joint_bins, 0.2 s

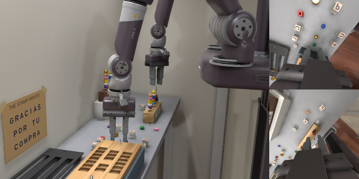R joints -7 10 43 114 0 13 55, 328 -155 136, 0 0 -100, -75 -67 0, 26. L joints 21 34 41 92 2 14 -103, 386 313 55, 0 -1 -100, -99 -17 0, 26. Torso joints 769. Base. Camera 182 1201 424, 17 -96 -23, -98 -18 2

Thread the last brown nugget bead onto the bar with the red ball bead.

138 129 121 122 128 139 138 71 128 128 128 128 128 128 128 72 128 128 128 128
